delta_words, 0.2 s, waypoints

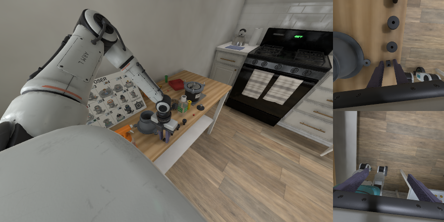R 315 206 -55, 0 100 0, 71 0 -71, 128. L -12 548 369, 0 100 0, 84 0 -54, 30. Base. Head 45 42. Camera 561, 0 67 74, 100 0 0

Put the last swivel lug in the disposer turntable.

R near 1 L right 0 tipaway 0 close 30 B500500500
